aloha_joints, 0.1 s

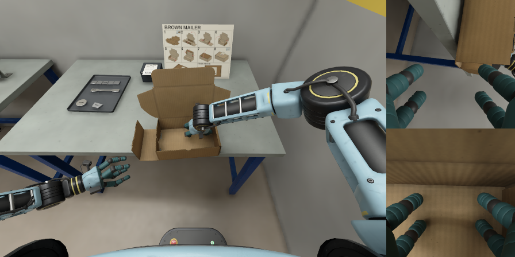R joints 96 11 -126 87 -112 49 -6, 546 -19 876, 43 5 -90, 12 -99 0, 62, tips 19 -39 131, 19 39 131, -19 39 131, -19 -39 131. L joints 63 87 -122 105 28 42 -159, 364 269 870, 52 -80 -31, 17 -26 95, 62, tips 19 39 131, 19 -39 131, -19 -39 131, -19 39 131. Torso joints 740. Base. Head 0 52. Camera 125 2 1433, 61 0 -79, 0 -100 0
[1.100, 1.512, -2.138, 1.827, 0.488, 0.734, -2.782, 0.56, 0.019, 0.039, 0.131, 0.019, -0.039, 0.131, -0.019, -0.039, 0.131, -0.019, 0.039, 0.131, 1.678, 0.187, -2.196, 1.517, -1.950, 0.851, -0.109, 0.55, 0.019, -0.039, 0.131, 0.019, 0.039, 0.131, -0.019, 0.039, 0.131, -0.019, -0.039, 0.131, 0.740, 0.000, 0.000, 0.000, -0.001, 0.909]

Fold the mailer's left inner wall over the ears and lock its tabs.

[1.102, 1.451, -2.111, 1.801, 0.565, 0.712, -2.797, 0.56, 0.018, 0.040, 0.131, 0.019, -0.039, 0.131, -0.019, -0.039, 0.131, -0.019, 0.040, 0.131, 1.663, 0.181, -2.206, 1.506, -1.966, 0.841, -0.099, 0.55, 0.019, -0.039, 0.131, 0.019, 0.038, 0.131, -0.019, 0.036, 0.132, -0.019, -0.039, 0.131, 0.739, 0.000, 0.000, 0.000, -0.001, 0.909]
